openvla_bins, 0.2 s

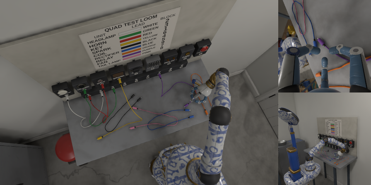R 350 50 1235, -50 62 60, 60 -24 76, 26, tips 0 -21 132, 18 11 133, -18 11 132. Base. Camera 1225, 0 -32 -95

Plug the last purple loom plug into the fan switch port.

117 138 130 128 130 131 48 128 128 128 128 128 128 128 128 128 128 128 128
